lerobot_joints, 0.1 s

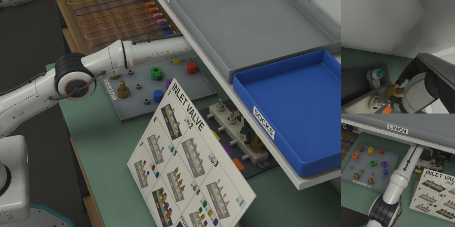R joints 0 58 31 -70 91 10, 839 -161 69, -26 -34 -90, 76 -65 2, 17, tips 21 40 176, 21 91 178, 10 64 89, -15 60 80, -31 59 72. Torso joints 320. Base. Camera 407 -1131 1130, 14 72 -68, 98 -22 -3
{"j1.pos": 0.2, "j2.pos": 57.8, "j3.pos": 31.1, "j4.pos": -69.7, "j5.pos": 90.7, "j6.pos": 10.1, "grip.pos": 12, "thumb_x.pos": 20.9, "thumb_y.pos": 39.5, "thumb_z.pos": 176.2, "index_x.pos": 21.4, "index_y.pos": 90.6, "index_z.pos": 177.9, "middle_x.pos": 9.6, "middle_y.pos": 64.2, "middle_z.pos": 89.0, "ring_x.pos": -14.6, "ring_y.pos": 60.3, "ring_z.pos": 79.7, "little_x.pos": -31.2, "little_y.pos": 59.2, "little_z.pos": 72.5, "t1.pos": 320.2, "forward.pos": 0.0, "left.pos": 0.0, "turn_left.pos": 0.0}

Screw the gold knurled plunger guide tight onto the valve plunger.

{"j1.pos": 0.4, "j2.pos": 53.0, "j3.pos": 39.4, "j4.pos": -66.6, "j5.pos": 83.4, "j6.pos": 11.7, "grip.pos": 13, "thumb_x.pos": 20.9, "thumb_y.pos": 38.5, "thumb_z.pos": 176.2, "index_x.pos": 21.6, "index_y.pos": 91.4, "index_z.pos": 177.8, "middle_x.pos": 9.5, "middle_y.pos": 64.3, "middle_z.pos": 89.0, "ring_x.pos": -14.9, "ring_y.pos": 60.6, "ring_z.pos": 79.6, "little_x.pos": -30.5, "little_y.pos": 58.8, "little_z.pos": 72.5, "t1.pos": 320.2, "forward.pos": -0.1, "left.pos": 0.3, "turn_left.pos": 0.0}
